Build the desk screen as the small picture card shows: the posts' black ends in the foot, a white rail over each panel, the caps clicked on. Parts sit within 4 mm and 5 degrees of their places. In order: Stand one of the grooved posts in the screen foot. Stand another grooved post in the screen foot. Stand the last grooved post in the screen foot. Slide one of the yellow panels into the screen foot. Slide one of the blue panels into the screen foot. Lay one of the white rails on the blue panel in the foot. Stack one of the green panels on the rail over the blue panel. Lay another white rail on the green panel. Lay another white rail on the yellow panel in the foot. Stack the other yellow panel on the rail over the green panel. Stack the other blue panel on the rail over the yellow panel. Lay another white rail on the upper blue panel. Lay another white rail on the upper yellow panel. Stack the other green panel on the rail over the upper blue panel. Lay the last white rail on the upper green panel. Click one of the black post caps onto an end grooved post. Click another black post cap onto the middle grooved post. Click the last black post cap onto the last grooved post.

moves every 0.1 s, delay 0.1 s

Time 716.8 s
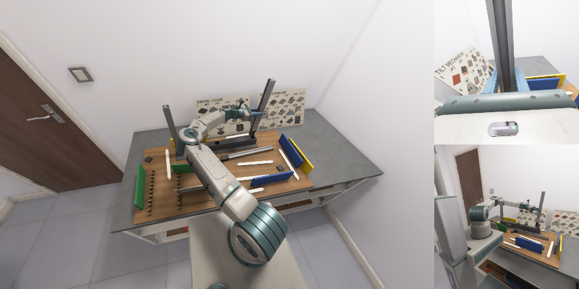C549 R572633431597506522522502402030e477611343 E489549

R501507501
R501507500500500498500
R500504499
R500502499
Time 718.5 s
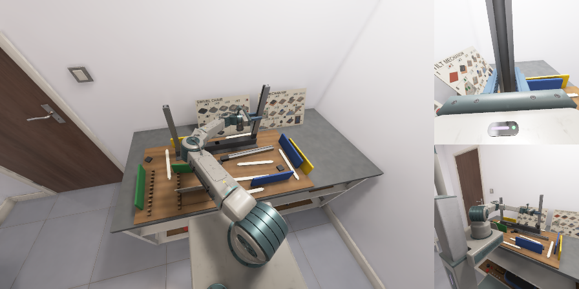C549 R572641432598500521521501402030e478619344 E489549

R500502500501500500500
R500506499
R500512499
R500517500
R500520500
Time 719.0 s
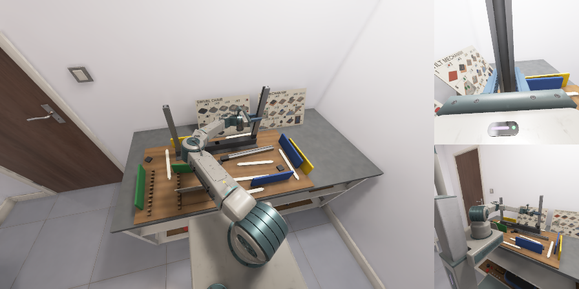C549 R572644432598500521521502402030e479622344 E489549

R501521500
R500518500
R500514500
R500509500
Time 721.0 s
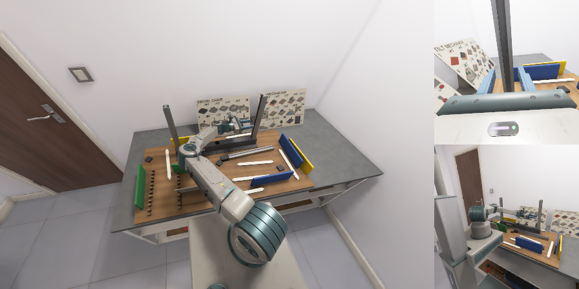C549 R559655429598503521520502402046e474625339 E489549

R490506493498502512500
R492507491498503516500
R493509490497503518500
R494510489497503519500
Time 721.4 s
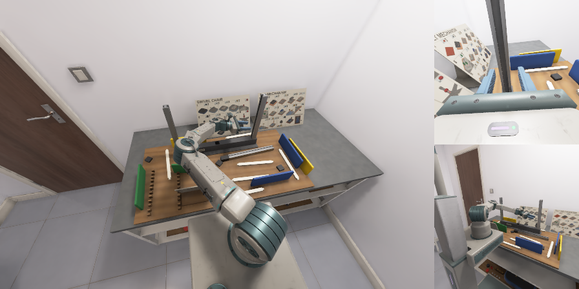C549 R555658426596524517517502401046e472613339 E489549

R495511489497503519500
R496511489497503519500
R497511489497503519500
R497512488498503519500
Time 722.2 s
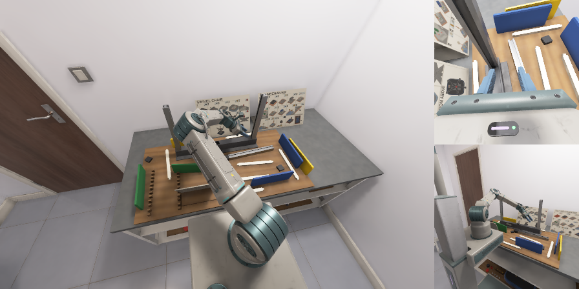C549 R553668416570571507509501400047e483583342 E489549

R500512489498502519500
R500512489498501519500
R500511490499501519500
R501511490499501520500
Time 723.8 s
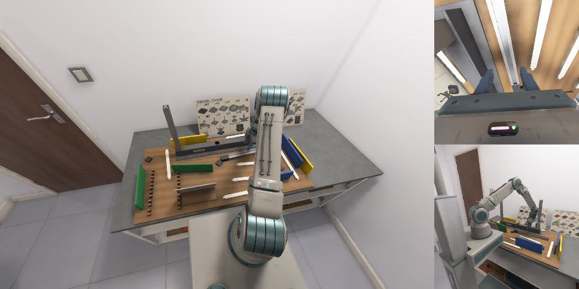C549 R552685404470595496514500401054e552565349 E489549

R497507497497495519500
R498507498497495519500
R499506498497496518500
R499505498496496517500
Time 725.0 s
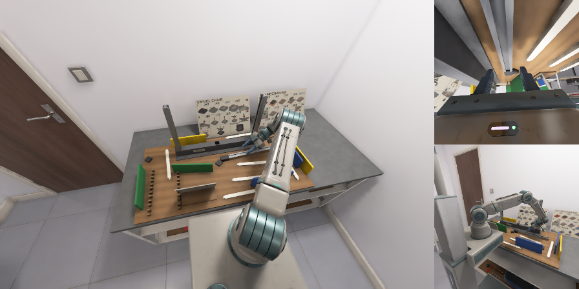C549 R551691402432571481527500404054e573589353 E489549

hold
R500505499
R500511499
R500520500
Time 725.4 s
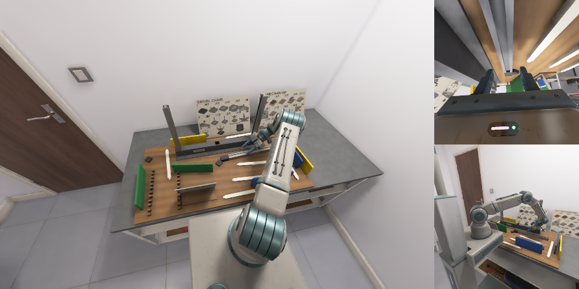C549 R551693402432571481527500404054e573591353 E489549

R500525500
R500524500
R500520500
R500514500
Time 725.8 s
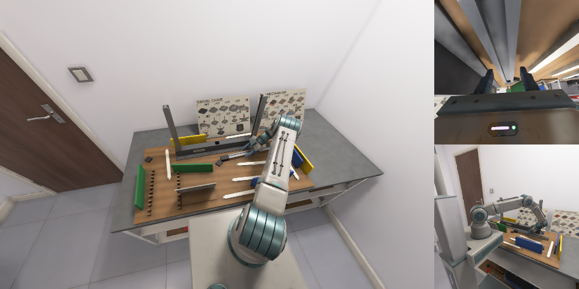C549 R551702402432570481527500404054e573599354 E489549

R500508500
R500503500
hold
R500500500500500500460
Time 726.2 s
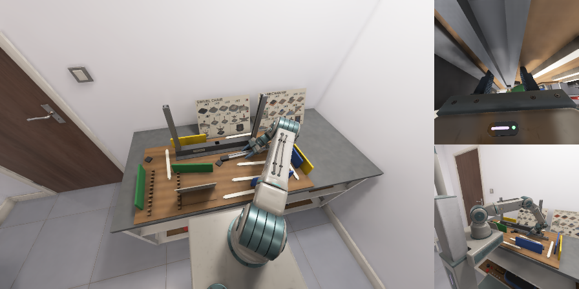C549 R551705402432571481527500404054e573601355 E489549

R500500500500500500460
R500500500500500500460
R500500500500500500490
R500500500500500500490
R500500500500500500490
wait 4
R500496500
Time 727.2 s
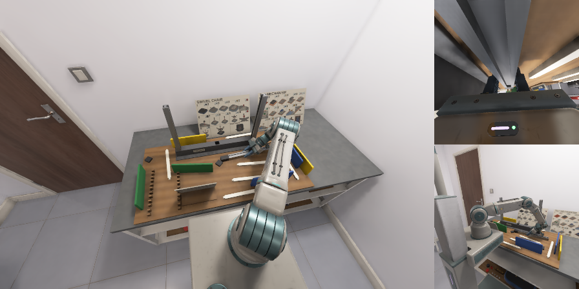C549 R551705402432571481527500404030e573601355 E489549

R500491500
R500480500
R500472500
R500463500500500498500
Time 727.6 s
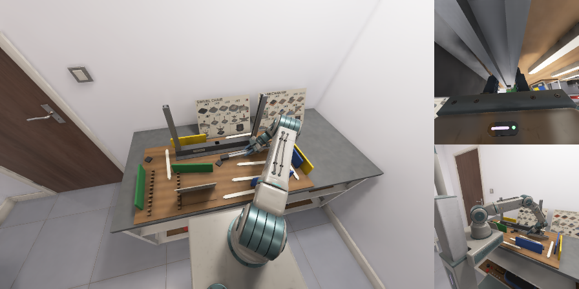C549 R551698402432571481527500404030e573595354 E489549

R499460499501501495500
R497460498503501490500
R496464497503502486500
R494465497504502484500
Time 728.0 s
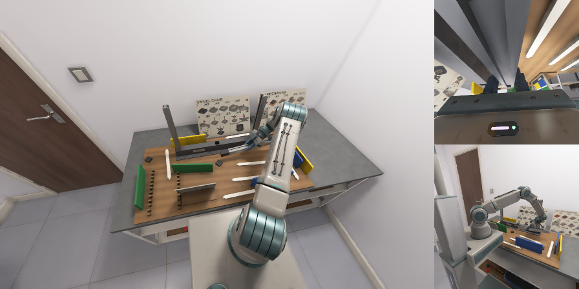C549 R550683401441579485525500403030e567575350 E489549

R493466498504502482500
R491465498504501482500
R489465500504501482500
R487465502504501481500
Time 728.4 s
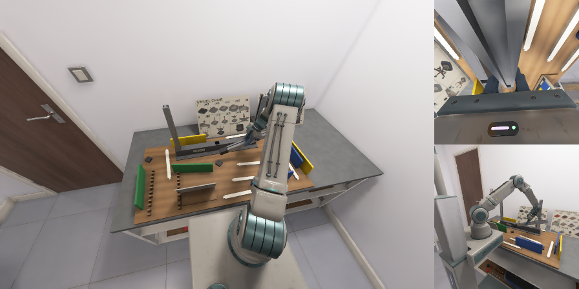C549 R546669401463593492522500402030e552555343 E489549

R483464504504501481500
R478464507504500481500
R475464509503499481500
R472465512503499481500
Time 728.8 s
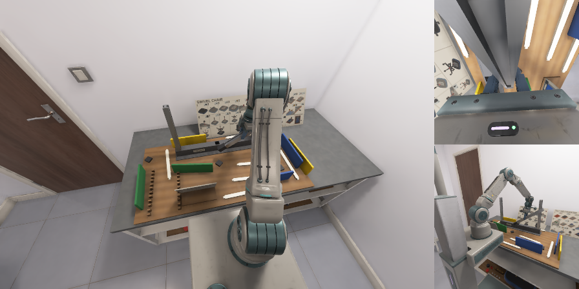C549 R538654403489599498521500402030e533544335 E489549

R468467513504499481500
R466470514504498481500
R466473515504498482500
R467478515504499482500
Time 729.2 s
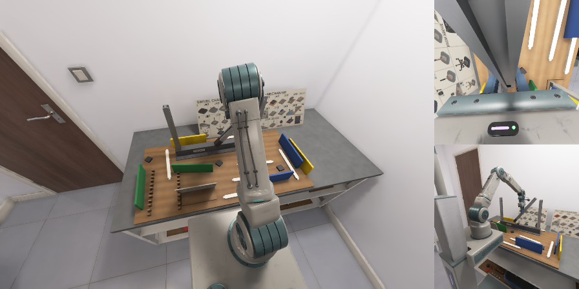C549 R525642408516599504523500403030e514542329 E489549

R469483514505500481500
R472489512505500481500
R476494510504500481500
R480499509504501481500
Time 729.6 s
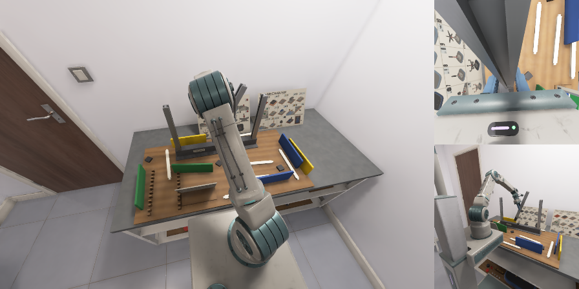C549 R513637413542590510523500403030e497548328 E489549

R482502509504501482500
R484506507504501483500
R488508505503501485500
R491510503502501489500
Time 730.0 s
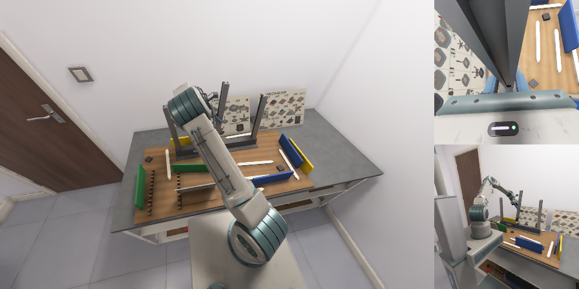C549 R506639416563577514521501402030e484560329 E489549

R494510502502501492500
R498510501
R500509500
R500505500500500500500
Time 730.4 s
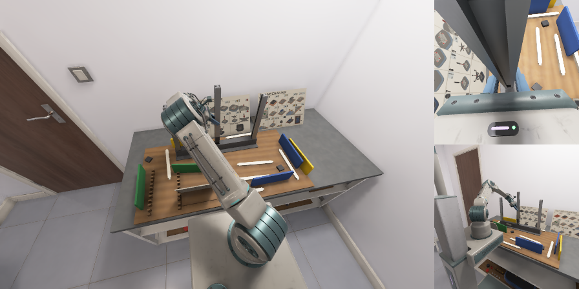C549 R505643417568572515520501402030e480566330 E489549

hold
hold
hold
R501501499
R502504499
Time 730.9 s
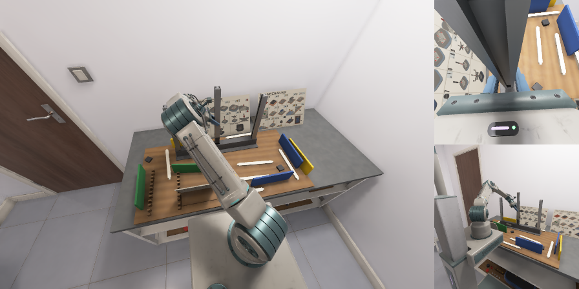C549 R505644417568572515520501402030e479566330 E489549

R502506500
R501507500
R500507500
R500507499
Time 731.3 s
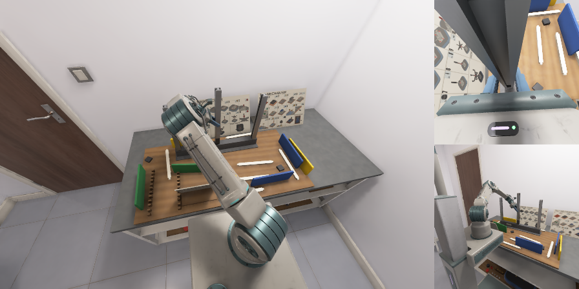C549 R505647417568571515520501402030e479568331 E489549

R500504499
hold
hold
R500502500500500499500
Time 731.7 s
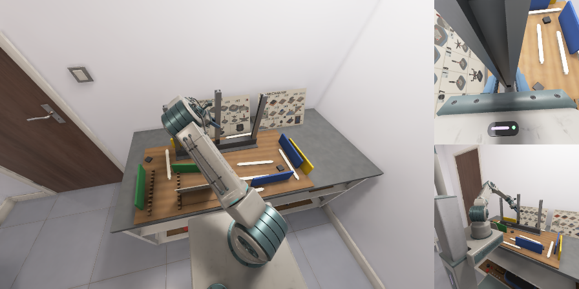C549 R505649417568571515520501402030e479568331 E489549

R500506500
R499512500
R499517500500500499500
R499520500e499511506
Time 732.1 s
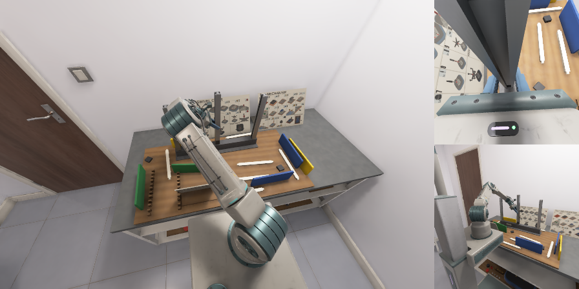C549 R505653417569571515520501402030e478571332 E489549

R500520499
R501517500
R501514499
R500510500
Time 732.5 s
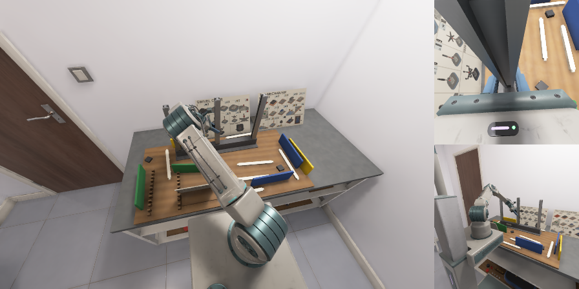C549 R505661417569571515520501402030e477575334 E489549

R500505500
R500501500
hold
hold
R500502500500500500530
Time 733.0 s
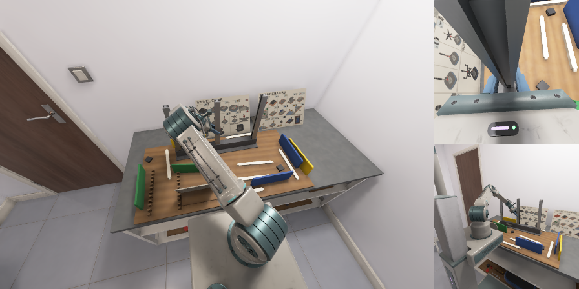C549 R505662417569570515520501402030e477576334 E489549

hold
hold
hold
R499496499
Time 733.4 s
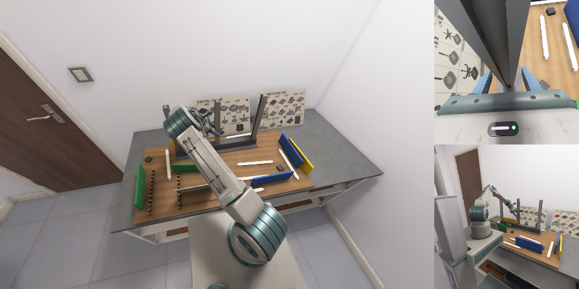C549 R505663417569571515520501402060e477577334 E489549

R497492499
R493489499500502501500
R490488498499505503500
R486489498499508505500
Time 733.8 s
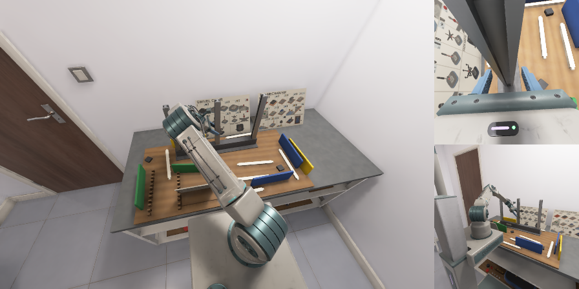C549 R502659416569572512517501402060e477575334 E489549

R482490498499512508500
R477492500499513510500
R473493502499512512500
R468495505500506514500
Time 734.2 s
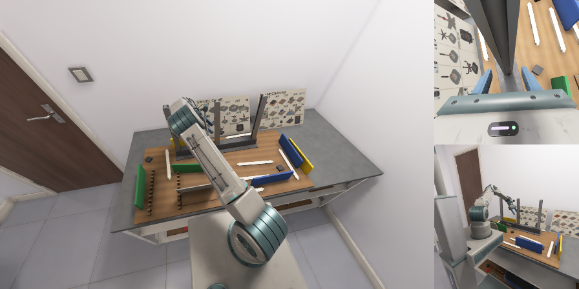C549 R493655416559580501501500400060e481576338 E489549

R463497509500498515500
R459499512500492516476
R460502514499491517500
R462506513499493518500
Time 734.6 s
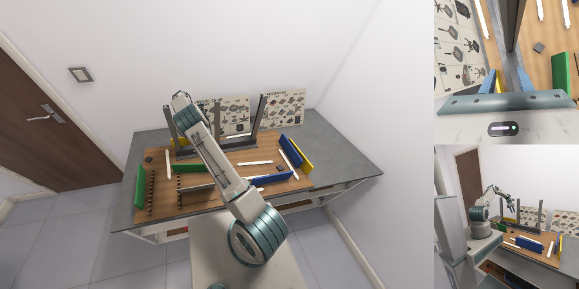C549 R477655420540592503508500400036e484577340 E489549

R464510511498495519500
R466514509498496519500
R470516508498496518500
R475517506498496516500
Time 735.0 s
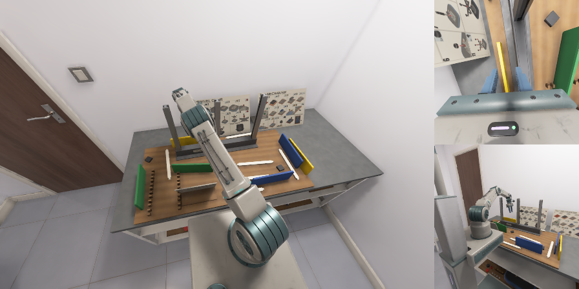C549 R463660424515599502514500401036e488582345 E489549

R480517505498496513500
R487514504499496510500
R492512503499497506500
R497507501
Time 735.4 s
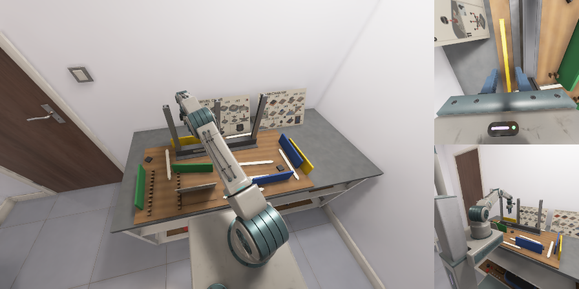C549 R456666426501600500520500402036e491586348 E489549

R499504500500500501500
hold
hold
hold
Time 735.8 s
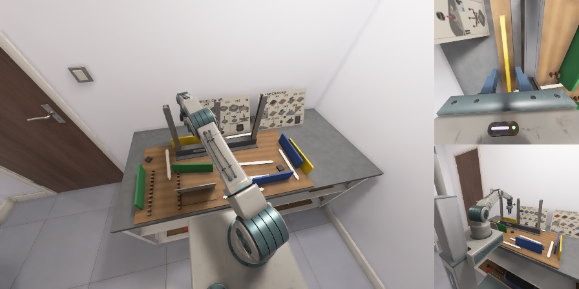C549 R456667426500600500520500402036e491586348 E489549

R500505500
R500511500
R500522500
R500530500
R500536500
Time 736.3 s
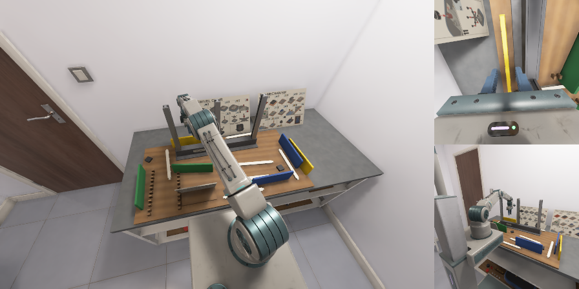C549 R456673426500600500520500402036e491591349 E489549

R500537500
R500534500
R500529500
R500522500
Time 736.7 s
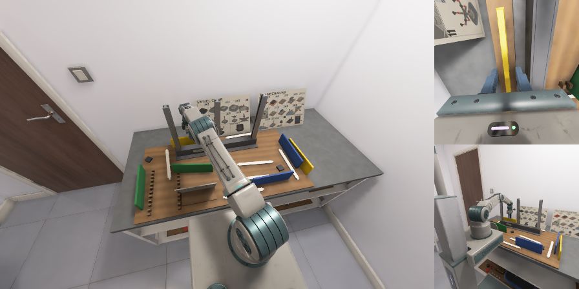C549 R456687426500600500520500402036e490600351 E489549

R500518500
R500512500
R500507500
R500503500
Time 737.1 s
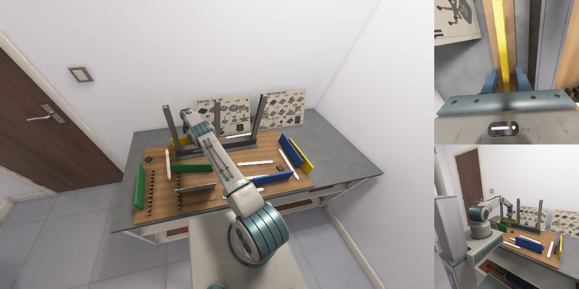C549 R456694426500600500520500402036e490605351 E489549

hold
hold
R501499500500500500464
hold
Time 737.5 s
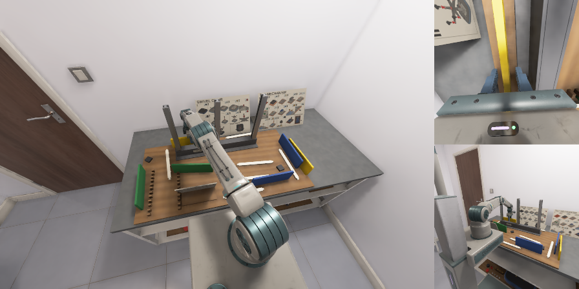C549 R456695426500600500520500402031e490605351 E489549

R500500500
hold
hold
hold
R500496500
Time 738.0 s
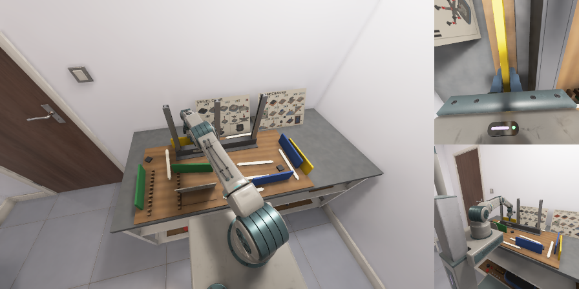C549 R456695426500600500520500402012e490605352 E489549

R500490500
R500479500
R500469500
R500457500
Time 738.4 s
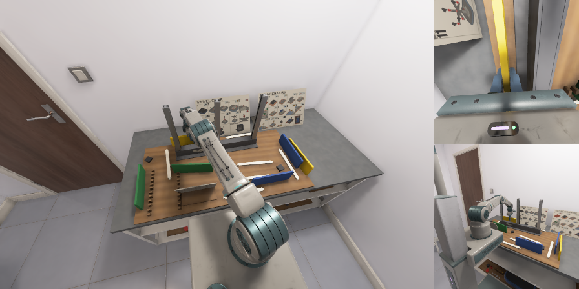C549 R456687426500600500520500402012e490599351 E489549

R501450500
R503444500
R507443500
R513443501500501499500
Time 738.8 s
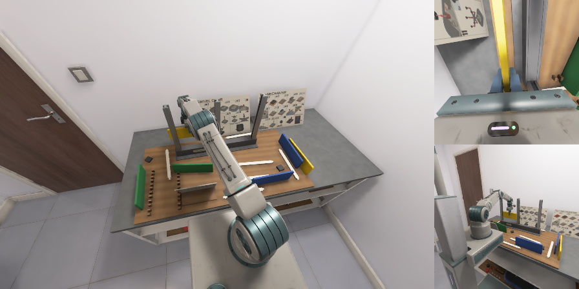C549 R457666426500600500520500402012e492585348 E489549

R519445502
R525447503499502499500
R530449503499503499500
R535452505500503499500
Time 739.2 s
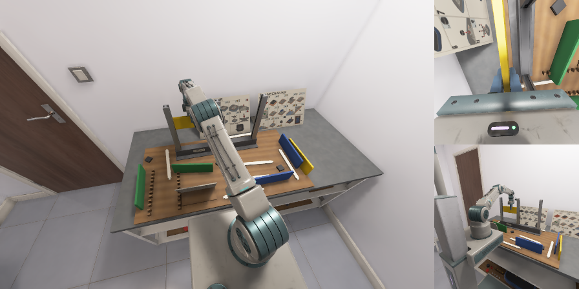C549 R467644427501600500517499401012e497573346 E489549

R537455506500503499500
R540458508500504499500
R540459509500504500500
R541459508500505501500
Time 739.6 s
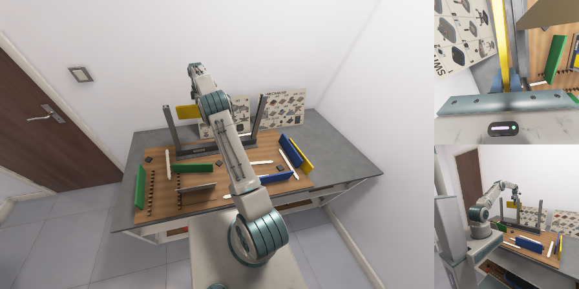C549 R482626430502600500512500401012e505566346 E489549

R541459506500506501500
R540458502500508501500
R539457498499508500500
R538456493499507500500
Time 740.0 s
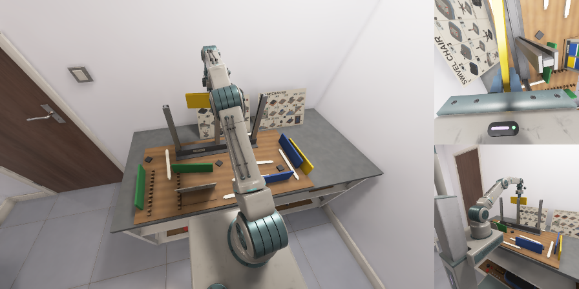C549 R499609431501600499502499400012e514562346 E489549

R539458490500506500500
R541460488
R544462488
R547469490499495500500
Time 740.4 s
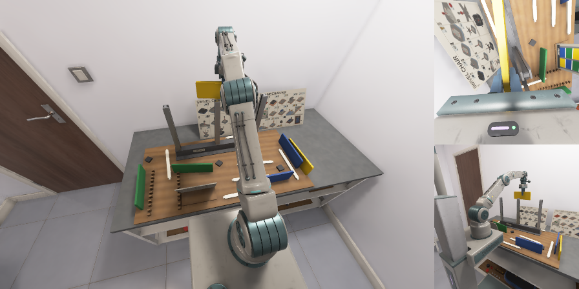C549 R516592427501600500497500400012e523554343 E489549

R550476492499490500500
R547485494500487501500
R541491496500487501500
R531499497500489500500
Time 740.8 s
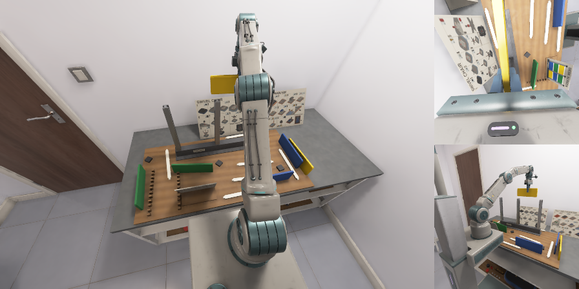C549 R535585425500600499513499401012e532551342 E489549

R521505499500492500500
R510508499500495500500
R503508499
R500506500
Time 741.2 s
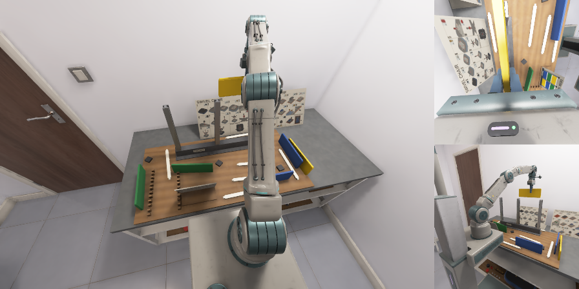C549 R541588425500600499521499402012e534550340 E489549

hold
hold
hold
R500502500
R500506500
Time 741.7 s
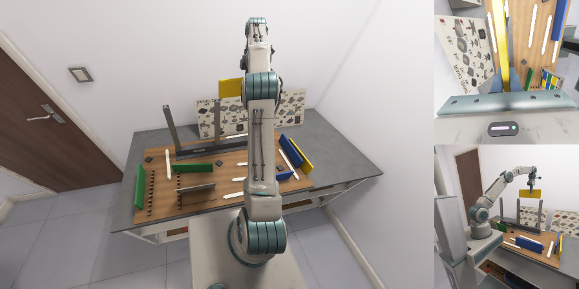C549 R541589425500600499521499402012e534550340 E489549

R500509500
R500510499
R500510499
R500511500
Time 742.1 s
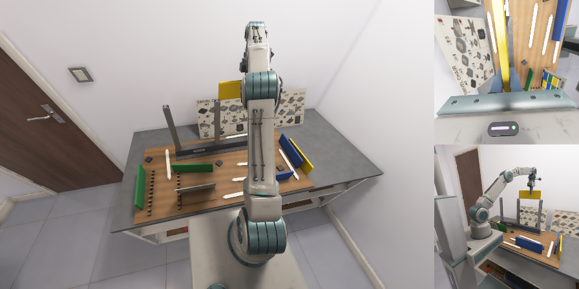C549 R541593425500600499521499402012e534548339 E489549

R500515500
R500520500
R500528499
R500536499
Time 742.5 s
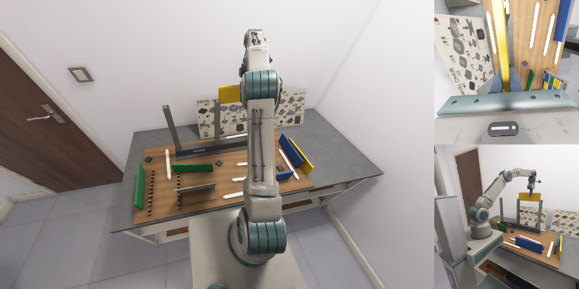C549 R541600425500600499521499402012e533548338 E489549

R500543500
R500546500
R500547500
R500547499
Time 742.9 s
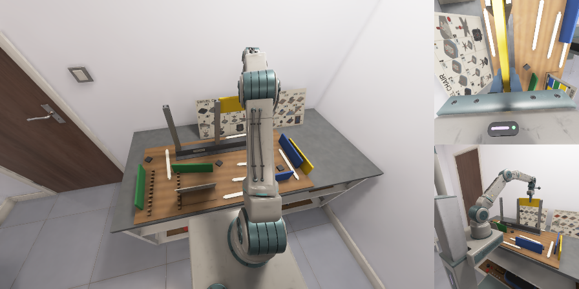C549 R541618425500600499521499402012e532549339 E489549

R499547500
R500547500
R500547500
R500547499
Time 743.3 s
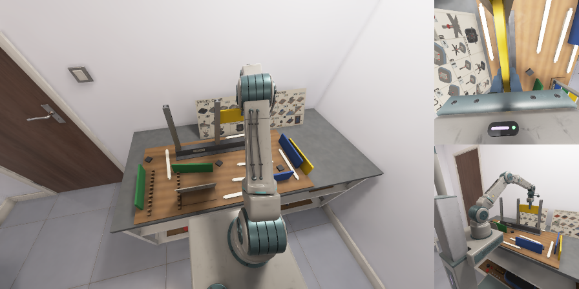C549 R541638425500600499521499402012e531554343 E489549

R500547499
R500547500
R500545500
R500542500
